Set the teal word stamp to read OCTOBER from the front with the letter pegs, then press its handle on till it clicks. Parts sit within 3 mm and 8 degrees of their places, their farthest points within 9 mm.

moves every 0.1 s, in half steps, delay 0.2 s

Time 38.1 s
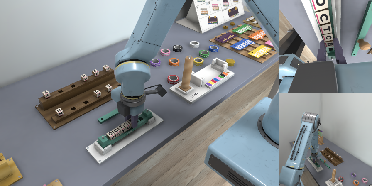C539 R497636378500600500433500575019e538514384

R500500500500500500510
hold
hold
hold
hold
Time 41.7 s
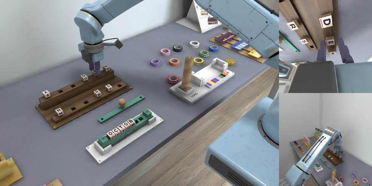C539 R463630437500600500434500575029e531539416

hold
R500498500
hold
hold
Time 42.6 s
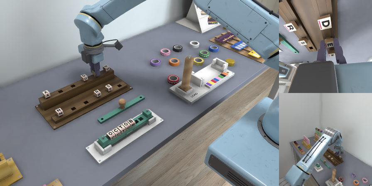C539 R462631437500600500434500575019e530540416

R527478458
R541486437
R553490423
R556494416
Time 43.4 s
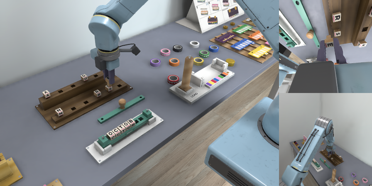C539 R479623412500600501433499575019e540520405

R557500414
R555504414
R552510421
R542516439
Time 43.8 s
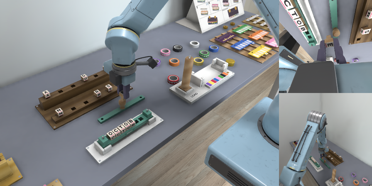C539 R492623393500600501433499575019e545511395

R529520458
R516524477
R505524493
R500516500
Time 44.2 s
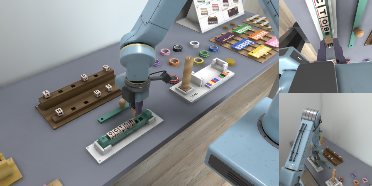C539 R501628381500600500433500575019e545509386

hold
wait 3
R500502500
R498506502
R498510502
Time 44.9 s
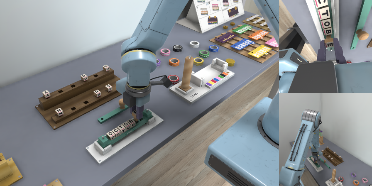C539 R501630381500600500433500575019e543510386

R500510500
R502510500
R500512500
R500512500
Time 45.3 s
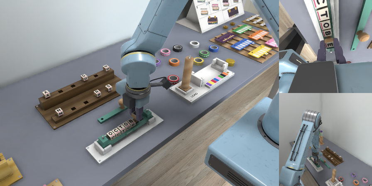C539 R501632381500600500433500575019e542511387

R500510500
R500512500
R500512500
R500510500
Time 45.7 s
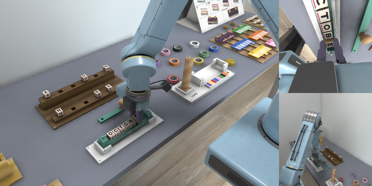C539 R501634381500600500433500575019e541512387

R500506500
hold
hold
R500500500500500500510
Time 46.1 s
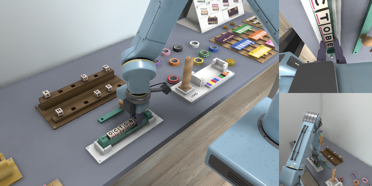C539 R501636381500600500433500575019e539514387

hold
hold
hold
hold
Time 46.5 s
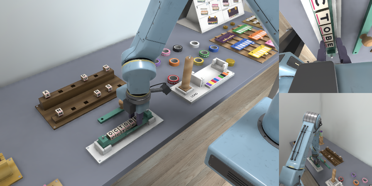C539 R501636381500600500433500575029e539514386

hold
R500484500
R498468502
R483464515
R464474535
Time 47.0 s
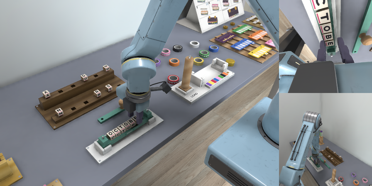C539 R501633381500600500433500575029e542511387

R445482555
R431488568
R425496575
R423500576
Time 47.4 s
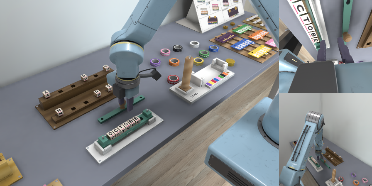C539 R491628390500600500433500575029e542512391

R425504575
R430508570
R444512557
R461514540
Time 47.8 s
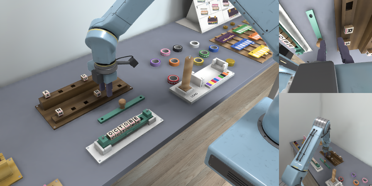C539 R475629407500600500433500575029e536522401

R479514520
R493512505
hold
R500502500
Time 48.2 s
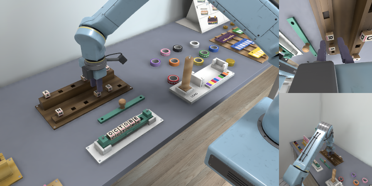C539 R467632414500600500433500575029e531531406

hold
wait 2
R500508500
R500518500
R500524500
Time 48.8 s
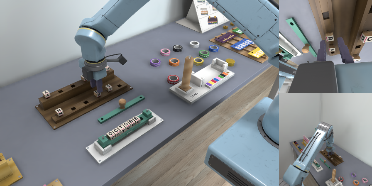C539 R467633414500600500434500575029e531531406

R500522502
R498514502
R496508503500500500471
hold
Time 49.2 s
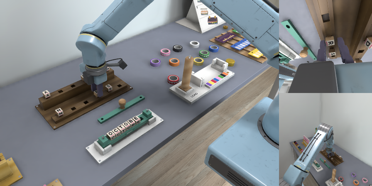C539 R467637414500600500433500575029e529534407

R500500500
R500498500
R500498500
hold
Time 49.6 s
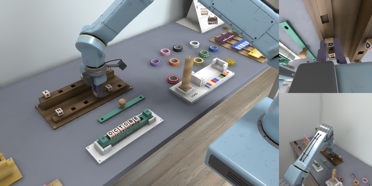C539 R467637414500600500433500575019e529534407

hold
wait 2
R500480500
R504460497
R521450484
